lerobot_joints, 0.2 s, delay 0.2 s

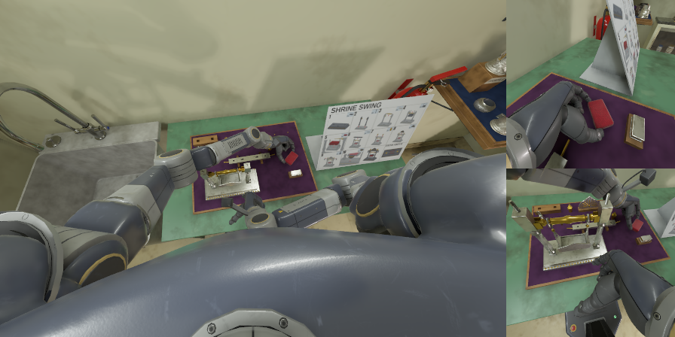R joints 43 26 -142 120 -14 -98 143, 200 27 132, -2 52 -85, 82 -48 -31, 67, tips 15 -9 124, 15 102 125, 7 44 74, -10 40 66, -22 39 60. L joints -16 47 -75 32 115 -31 -29, 425 -230 40, -45 -41 -79, -67 74 0, 41, tips 15 -8 124, 15 -84 125, 6 -44 70, -10 -40 62, -21 -39 57. Torso joints 735. Base. Head -9 67. Camera 90 -10 752, 38 -6 -92, -15 -99 0
{"right_j1.pos": 42.6, "right_j2.pos": 26.2, "right_j3.pos": -142.0, "right_j4.pos": 120.3, "right_j5.pos": -14.3, "right_j6.pos": -97.7, "right_j7.pos": 143.2, "right_grip.pos": 70, "right_thumb_x.pos": 14.9, "right_thumb_y.pos": -8.8, "right_thumb_z.pos": 124.0, "right_index_x.pos": 15.4, "right_index_y.pos": 102.4, "right_index_z.pos": 124.8, "right_middle_x.pos": 6.5, "right_middle_y.pos": 43.9, "right_middle_z.pos": 73.9, "right_ring_x.pos": -9.7, "right_ring_y.pos": 40.1, "right_ring_z.pos": 65.9, "right_little_x.pos": -21.5, "right_little_y.pos": 39.1, "right_little_z.pos": 60.0, "left_j1.pos": -16.2, "left_j2.pos": 47.4, "left_j3.pos": -75.3, "left_j4.pos": 31.6, "left_j5.pos": 114.8, "left_j6.pos": -30.9, "left_j7.pos": -28.6, "left_grip.pos": 43, "left_thumb_x.pos": 14.9, "left_thumb_y.pos": -7.7, "left_thumb_z.pos": 124.2, "left_index_x.pos": 14.6, "left_index_y.pos": -84.4, "left_index_z.pos": 125.1, "left_middle_x.pos": 6.0, "left_middle_y.pos": -43.5, "left_middle_z.pos": 69.9, "left_ring_x.pos": -9.9, "left_ring_y.pos": -39.8, "left_ring_z.pos": 62.5, "left_little_x.pos": -21.0, "left_little_y.pos": -39.5, "left_little_z.pos": 56.6, "t1.pos": 735.3, "forward.pos": 0.0, "left.pos": 0.0, "turn_left.pos": 0.0, "pan.pos": -8.8, "tilt.pos": 67.3}

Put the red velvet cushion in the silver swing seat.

{"right_j1.pos": 42.6, "right_j2.pos": 26.2, "right_j3.pos": -142.1, "right_j4.pos": 120.1, "right_j5.pos": -14.3, "right_j6.pos": -97.5, "right_j7.pos": 143.4, "right_grip.pos": 69, "right_thumb_x.pos": 15.1, "right_thumb_y.pos": -8.4, "right_thumb_z.pos": 123.7, "right_index_x.pos": 15.4, "right_index_y.pos": 102.5, "right_index_z.pos": 124.9, "right_middle_x.pos": 6.5, "right_middle_y.pos": 43.9, "right_middle_z.pos": 74.0, "right_ring_x.pos": -9.8, "right_ring_y.pos": 40.0, "right_ring_z.pos": 65.8, "right_little_x.pos": -21.0, "right_little_y.pos": 39.8, "right_little_z.pos": 59.4, "left_j1.pos": -1.4, "left_j2.pos": 50.3, "left_j3.pos": -82.5, "left_j4.pos": 45.4, "left_j5.pos": 110.9, "left_j6.pos": -41.4, "left_j7.pos": -29.0, "left_grip.pos": 27, "left_thumb_x.pos": 15.2, "left_thumb_y.pos": -16.1, "left_thumb_z.pos": 124.0, "left_index_x.pos": 15.3, "left_index_y.pos": -77.0, "left_index_z.pos": 125.0, "left_middle_x.pos": 6.0, "left_middle_y.pos": -43.5, "left_middle_z.pos": 66.0, "left_ring_x.pos": -9.8, "left_ring_y.pos": -39.7, "left_ring_z.pos": 58.6, "left_little_x.pos": -20.2, "left_little_y.pos": -40.5, "left_little_z.pos": 53.9, "t1.pos": 736.4, "forward.pos": 0.3, "left.pos": 0.1, "turn_left.pos": 0.0, "pan.pos": -8.8, "tilt.pos": 67.2}
